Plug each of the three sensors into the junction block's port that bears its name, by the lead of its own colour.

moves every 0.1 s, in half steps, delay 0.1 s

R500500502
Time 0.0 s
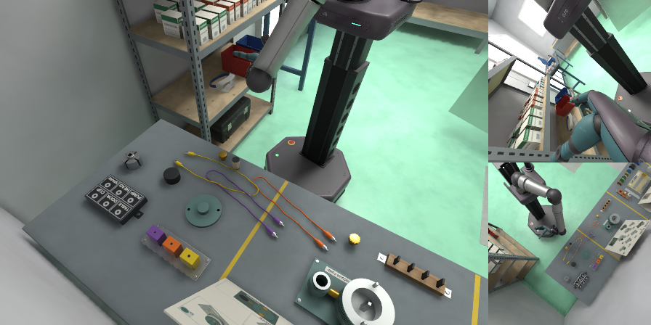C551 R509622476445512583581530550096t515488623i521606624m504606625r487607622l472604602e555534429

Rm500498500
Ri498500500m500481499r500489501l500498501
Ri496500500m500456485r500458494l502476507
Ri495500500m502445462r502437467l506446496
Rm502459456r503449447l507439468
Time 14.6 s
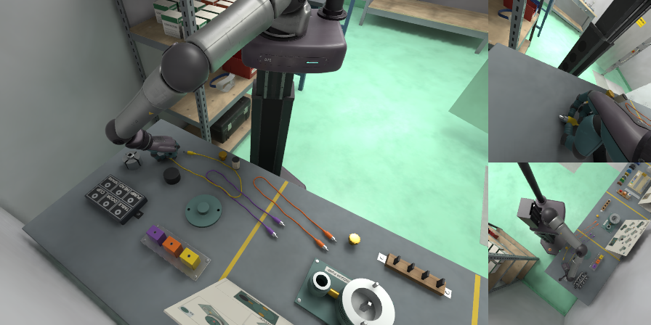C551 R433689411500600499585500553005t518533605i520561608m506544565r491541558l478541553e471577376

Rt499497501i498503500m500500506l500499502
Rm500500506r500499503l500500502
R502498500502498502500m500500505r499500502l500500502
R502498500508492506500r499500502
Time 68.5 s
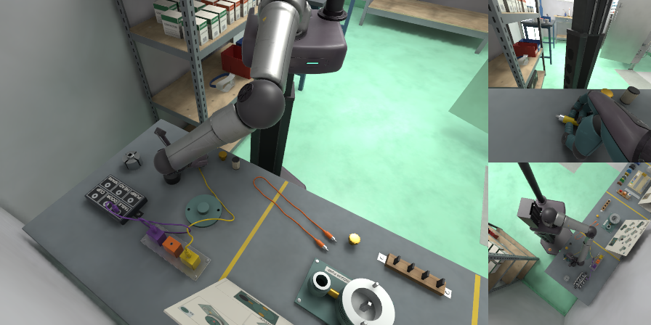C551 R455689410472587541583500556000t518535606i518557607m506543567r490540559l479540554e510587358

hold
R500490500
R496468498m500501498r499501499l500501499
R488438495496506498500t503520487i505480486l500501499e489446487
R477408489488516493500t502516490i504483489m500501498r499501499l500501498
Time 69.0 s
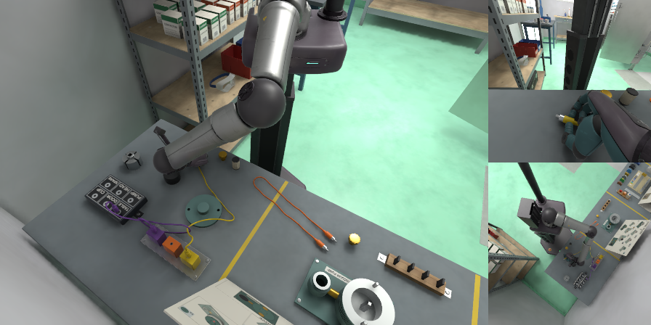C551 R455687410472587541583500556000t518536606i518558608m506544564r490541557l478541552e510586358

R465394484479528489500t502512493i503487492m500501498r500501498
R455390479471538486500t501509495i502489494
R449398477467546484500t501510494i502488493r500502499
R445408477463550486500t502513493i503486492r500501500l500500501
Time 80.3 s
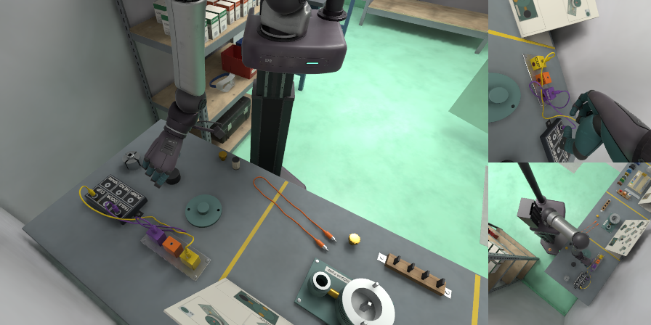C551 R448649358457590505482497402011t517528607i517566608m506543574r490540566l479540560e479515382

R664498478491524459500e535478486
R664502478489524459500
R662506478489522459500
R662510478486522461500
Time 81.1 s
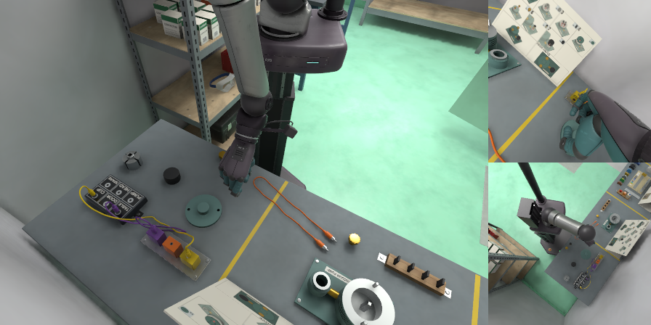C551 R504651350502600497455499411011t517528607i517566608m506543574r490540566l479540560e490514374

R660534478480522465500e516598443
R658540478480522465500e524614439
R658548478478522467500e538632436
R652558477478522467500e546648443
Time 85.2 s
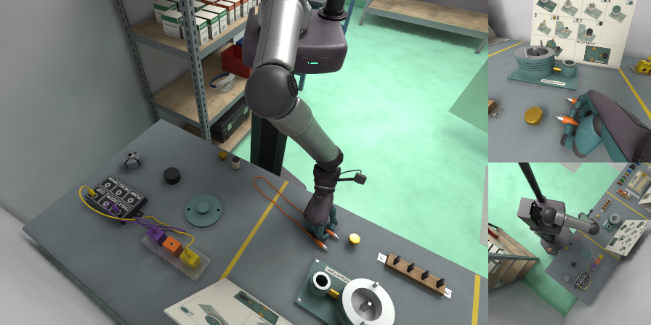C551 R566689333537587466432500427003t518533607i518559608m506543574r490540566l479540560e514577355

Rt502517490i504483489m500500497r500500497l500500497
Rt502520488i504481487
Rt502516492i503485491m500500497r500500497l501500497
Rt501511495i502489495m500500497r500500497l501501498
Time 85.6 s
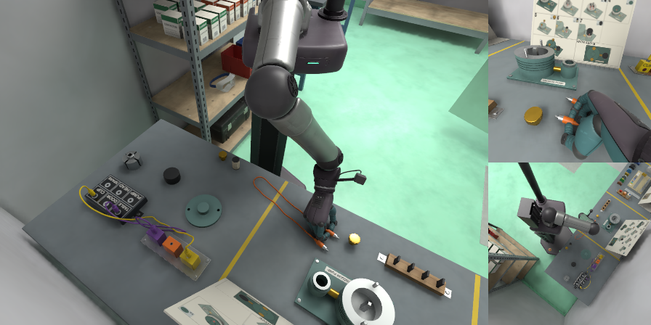C551 R566689333537587466432500427001t518535605i519557607m506543571r491540564l479540557e514577355

Rt501510495i502490495m500500497l501501498
Rm500500497r499500497l500500498
Rm500500497l500500498
Rm500500497r500501497l500500498
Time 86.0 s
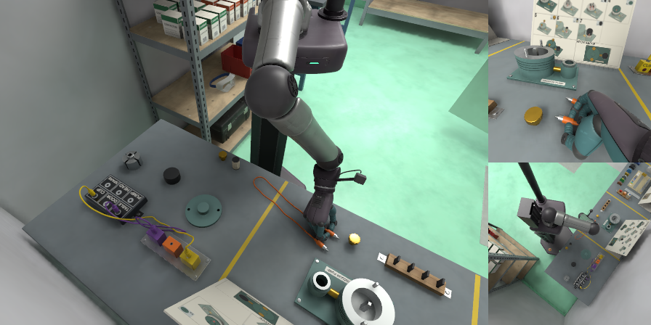C551 R566689333537587466432500427001t518535606i519557608m506543567r490540560l479540554e514577355

Rm500500497l500500498
R498496502m500501498r500501498l500501498
R494474502e486482499
R486446499e474460498
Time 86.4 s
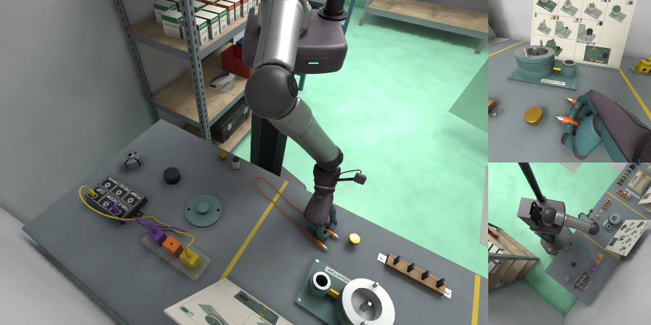C551 R566689333537587466432500427001t518535606i519557608m506544564r490541557l478541552e514577355

R474412496502498502500m500501499r500501499
R458388493504494504500
R440370490507486510500
R423362487513480517500t501511494i502488493r499501499
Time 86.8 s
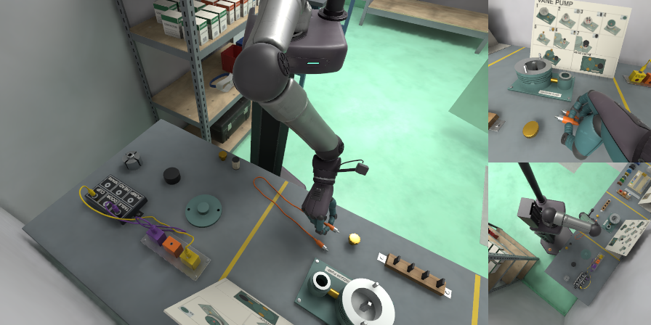C551 R561675332536588468433500425001t518535606i519557608m506545563r490542556l478541551e509566354

R409362484517474523500t501514493i502486492
R399364484518472527500t501516491i502484490e462294564
R397366484520468531500t503518489i501483488e479296583
R393370485520466533500t503514491i500486491m500500499r500501499l500501499
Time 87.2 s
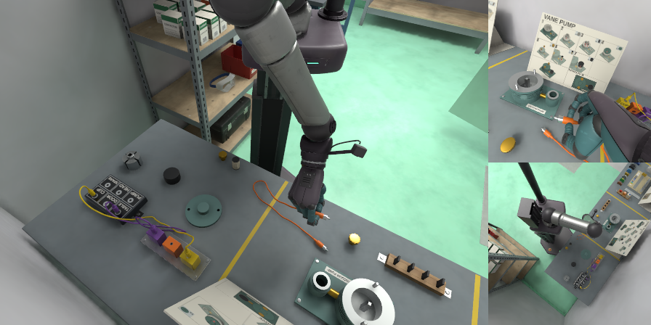C551 R546653329528594481445499417001t517535606i520557608m506545563r490543556l478541551e500535360

R388380489520462537500t503510494i501490494
R384394497517460541500t502510495
R373420508515458545500
R366446522513458547500
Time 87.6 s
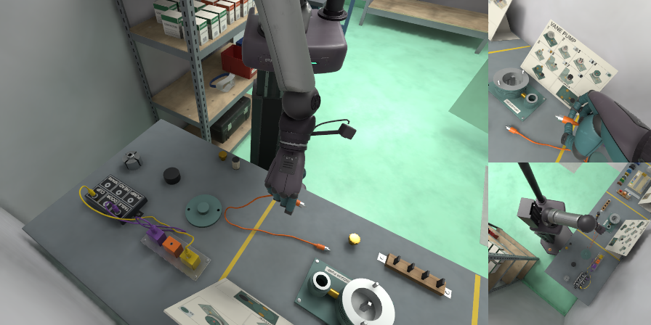C551 R527634328509599495465499407001t518534606i519557607m506545562r490543555l478542550e502504376

R358474533511458547500i502490495
R355492541509458549500
R353504547505458548500t502513493i502488493m500500501r500500501e444502531
R353508549501456550500t502515491i502486491
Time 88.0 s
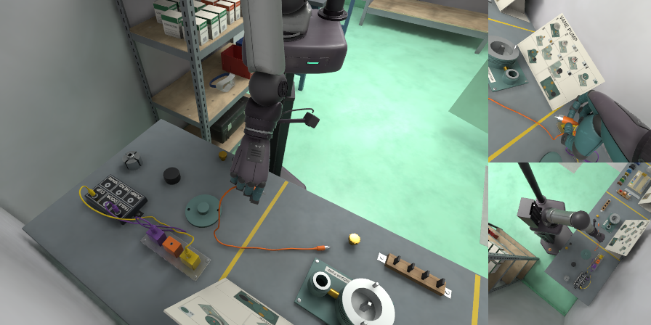C551 R502629333482598500489498401001t518534606i520557608m506545562r490543555l478543550e502495386

R352510553497456548500t502517490i502484489
R350510553495456548500t503520488i504482488
R348512555493458548500t503521486i505480486
R348512555489458547500t503522486i505479485
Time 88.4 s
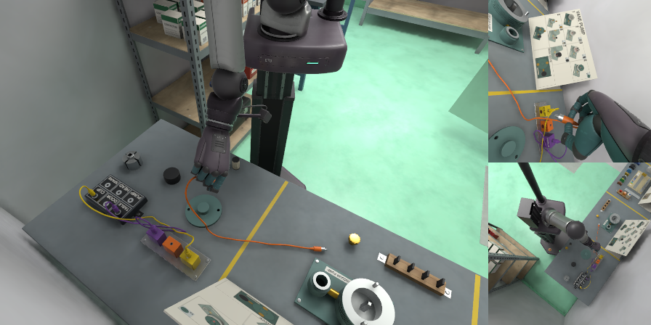C551 R476630341456590491515497401001t518535606i519557608m506545563r490543556l478543550e490497391

R346516557485458545500e394550558
R346520557483460543500i505480485e390560565
R344528558481460541500e392572567
R348540559482462537500
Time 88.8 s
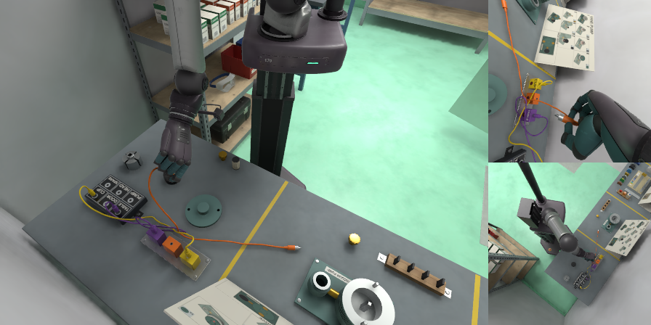C551 R450633349439574472538497408001t519535606i519556608m506545563r490543556l478543550e473505399

R352554557480464535500
R358570557480466531500t502518489i504483488m500500499r500500499
R364582558480470527500t501514492i503486491m500501498r500501498l500500499
R370590556483474523500t501510495i502490494
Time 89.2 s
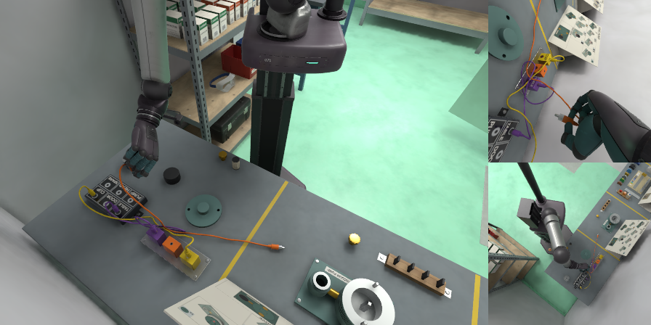C551 R424641357434557451557496418001t518535606i519556608m506545562r490543556l478542550e457521409

R385598549487482517500
R401604540493488512500m500499501r500500501l501500501
R428600530e474630524
R451590519t501513493i502488493r500499501l501499501e485608521
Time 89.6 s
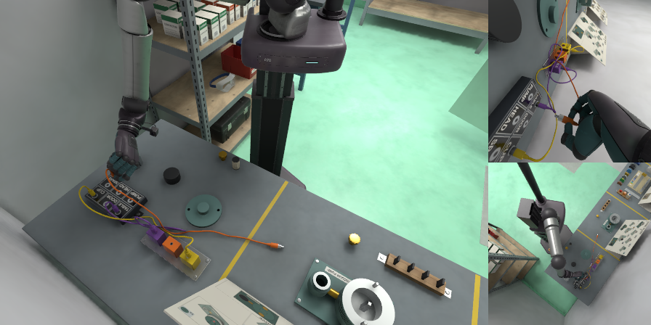C551 R405658364435547441566496425001t518534606i519557608m506545562r490544555l478543550e447545415

R473570512t502515491i503486491
R486552505t502517490i502484489
R494530504t502514493i498487492
Rt502510495i500490495
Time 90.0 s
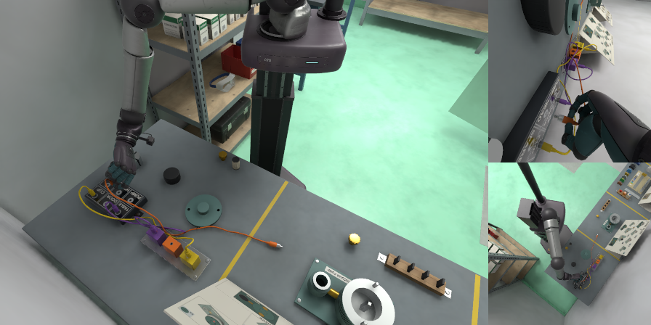C551 R399670366435547440566496425001t518535606i519556607m506545562r490543556l478542551e445561418

hold
hold
hold
hold
hold
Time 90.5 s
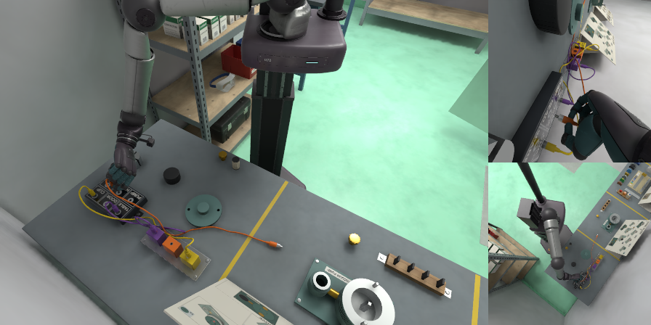C551 R399671366435547441566497425001t518534606i518557608m506545562r490543556l478542551e445563418

R504498500
hold
hold
R504498500
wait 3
R504502502494500506500
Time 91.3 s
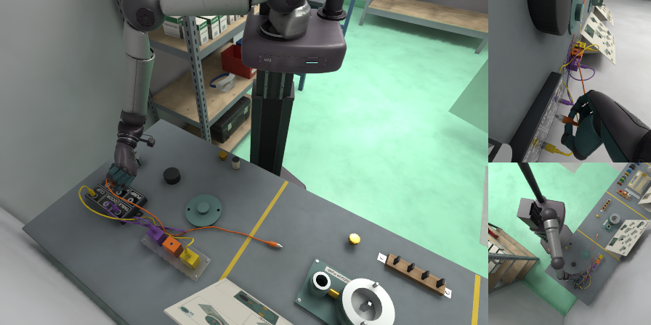C551 R400671366435547441566497425001t518534606i518557608m506545562r490543556l478542551e445562418

R504506502489500511500
R506510502489500513500
R504510502491500511500
R504510500496500508500
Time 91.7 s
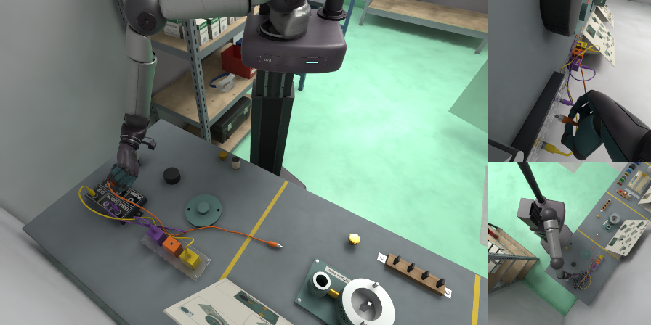C551 R400672366432541438566497425001t518534606i518557608m506545562r490543556l478542551e445565419

R502508502
R502508502
R502508502
R500510502
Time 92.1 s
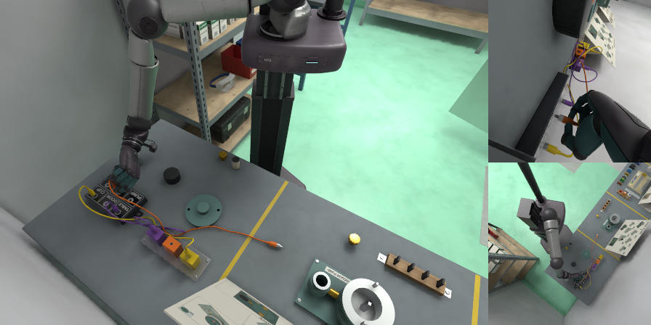C551 R400673366431538438566497425001t518534606i518557608m506545562r490543556l478542551e445568420

R500508502
R502508502t502512494i502489493
Rt503514492i503487491
Rt503516491i503485490
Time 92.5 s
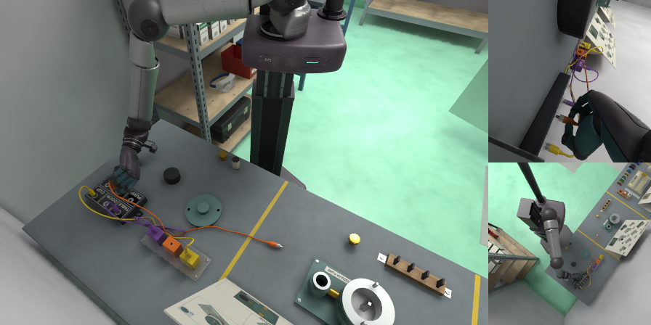C551 R400674366431538438566497425001t517535606i518557608m506545562r490543556l478542551e445570420

R502504502t504518489i504483488
Rt504520488i504481487
Rt504522486i504479485
R502506502
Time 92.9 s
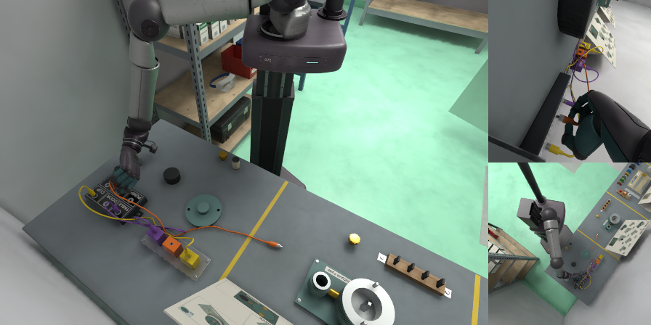C551 R400674366431538438566497425001t518535606i519557608m506545562r490543556l478542551e445570420

R502510502
R502512504
R500516504
R500518504
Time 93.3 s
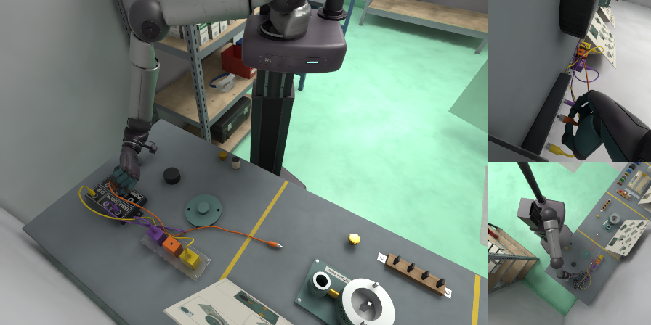C551 R399675366431538438566497425001t517535606i519557608m506545562r490543556l478542551e445570420

R502520504
R502522506
R502522506
R500520506
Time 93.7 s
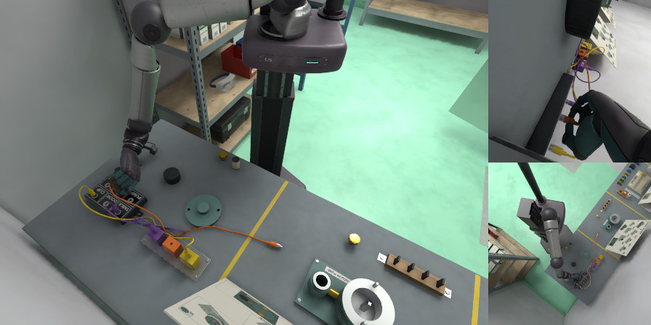C551 R399676366432538438566497425000t517536605i519557608m506545562r490543556l478542551e445572420

R500524506
R500500500500500500500
R502500502
hold
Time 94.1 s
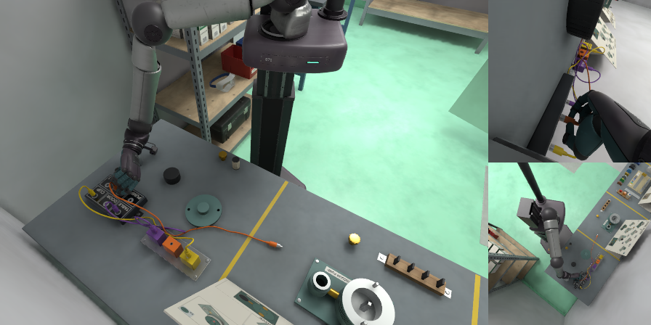C551 R399676366432538438566496425000t517536605i519557608m506545562r490543556l478542551e445573420

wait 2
R500502502
R500502502502500500500
R502500504
R502496504
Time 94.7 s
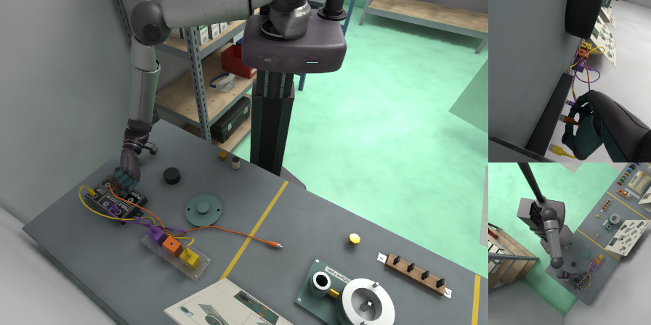C551 R399676366432538438566497425000t517536605i519557608m506545562r490543556l478542551e445572420

Rt503521486
R502496504
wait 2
R502498504t502515492i503485491
R502500504t500504498i500496498
R504500504t500498500i500501500
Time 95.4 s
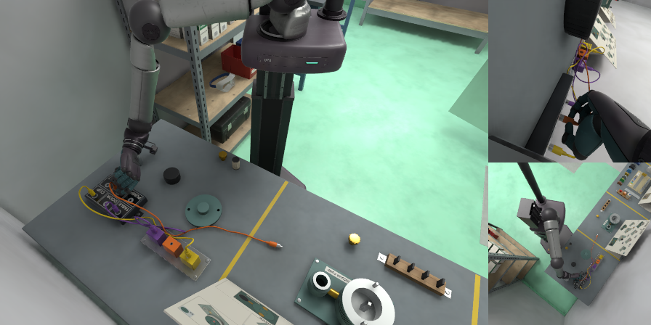C551 R399676366432538438566497425001t517535606i518557608m506545562r490543556l478542551e445572420

R506500506t500496501i500503500
R509500509t500494500i500507499m500500501r500500501l500500501
R511500511t500493500i499507499m500499506r500498504l500499503
R509498509t500497500m500499508r500499503l501497504
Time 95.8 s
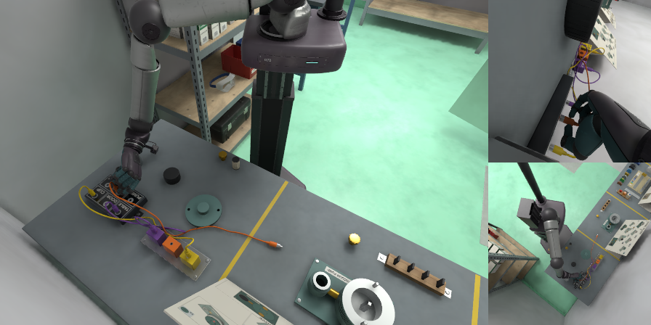C551 R400676367431538438566497425009t517530606i518563608m506545563r490543556l478542551e445572420

Ri499501500m500498508r500498506l500499504
Rm500500506r500499505l500499503
Ri500499500m500500504r500500504l500500502
Rt500501500r500500502l501500502
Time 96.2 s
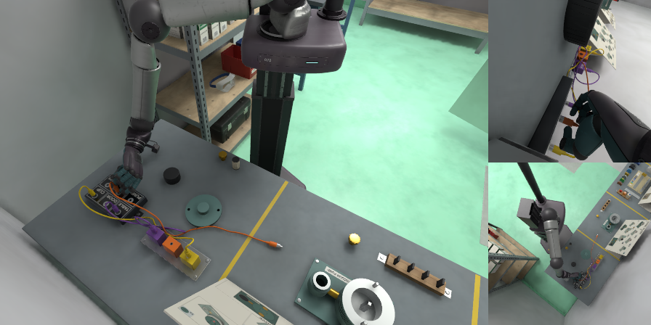C551 R401676368431538438566497425011t517528606i517565608m506543572r490540563l478539556e445571421

Rr500500502
R508498504m500500501l500500502
R517496509r500500502l500500502
R525486518
R529470524
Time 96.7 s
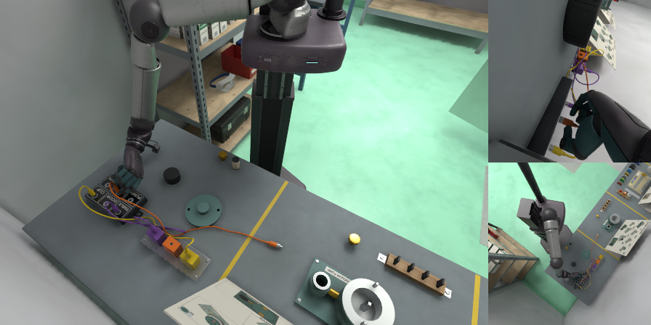C551 R402676368432538438566497425010t517529606i517565608m506543574r490541565l478539558e445571421

R527454524
R523438519
R521428509504504494500
R526420500513510485500
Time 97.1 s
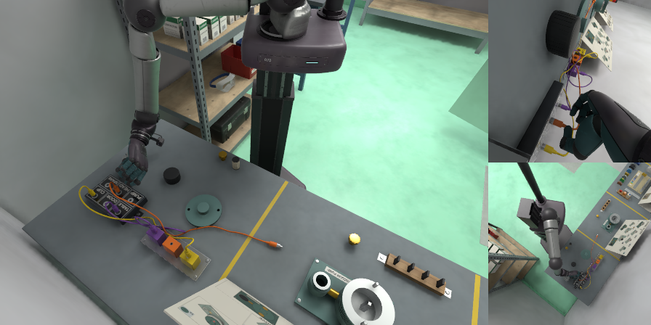C551 R406670372431538438566497425010t517529606i517565608m506543574r490541566l479539559e444563422

R539418484522516473500e518366471
R562422474526522466500
R582432465529526460500
R599442460529528456500
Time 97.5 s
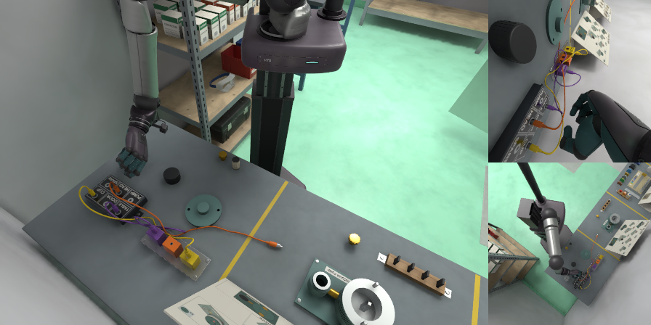C551 R411658371432552448560497420010t517529606i517565608m506543574r490541566l479539559e446543418

R609454457529528452500
R615462453527528452500
R617470451525528449500
R621478449523528449500
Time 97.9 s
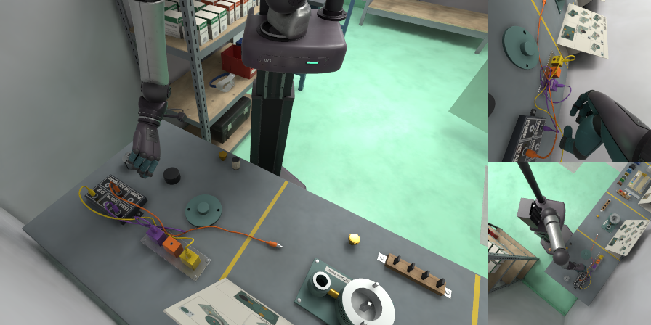C551 R429650365442575469545497411010t517529606i517565608m506543574r490541566l479539559e456523409

R623484450521528449500e546446471
R625490450517530449500e533464478
R625496450515530449500
R627504450513528447500
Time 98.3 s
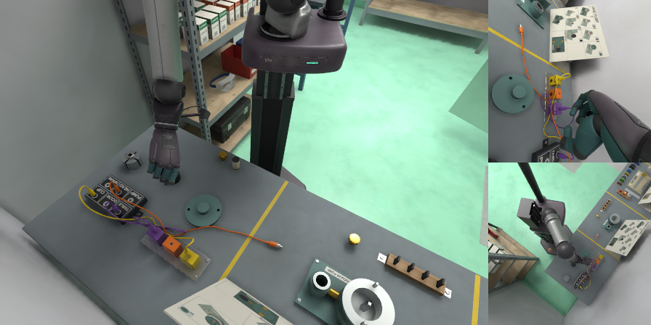C551 R450648357463592487529498404010t517529606i517565608m506543574r490541566l479539559e464513403

R629510450511528445500
R629516450507528444500
R629524450505528446500
R629532448503528446500
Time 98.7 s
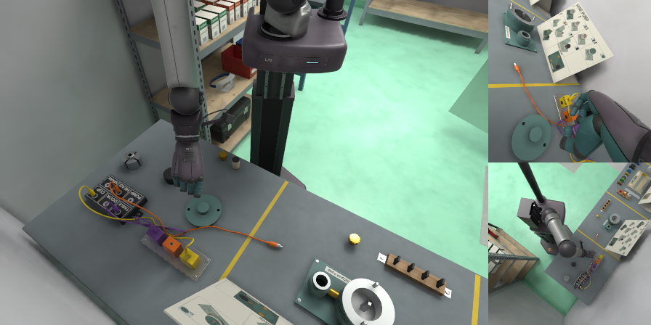C551 R472650349492600498512499401010t517529606i517565608m506543574r490541566l479539559e465514400

R629544448501528446500
R629556450499528446500
R623570454497528448500
R617582457495526450500
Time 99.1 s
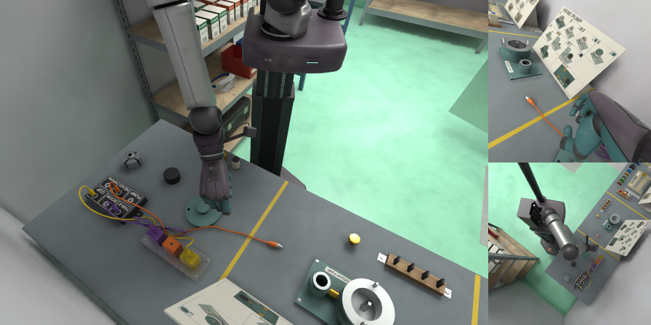C551 R495657340523597499495500400010t517529606i517565608m506543574r490541566l479539559e461526395

R599592462493522457500
R578596469494516470500
R554588477495510484500
R535576486
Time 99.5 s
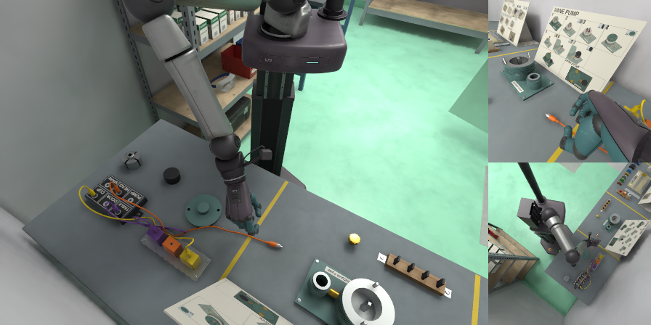C551 R513671333547588492482500402010t517529606i517565608m506543574r490541566l479539559e456551392

R520554493
hold
hold
hold
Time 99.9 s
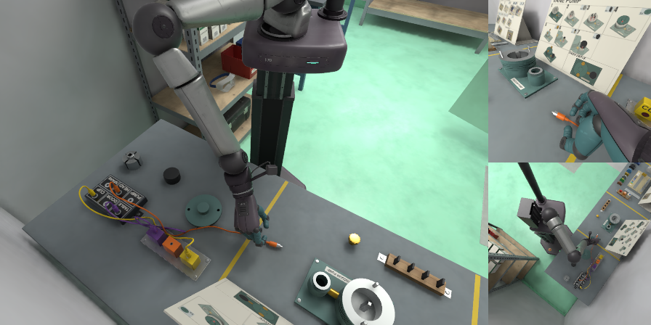C551 R518681331549586490480500402010t517529606i517565608m506543574r490541566l479539559e458563389

hold
hold
hold
R500500502
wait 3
R511504489
R521510477
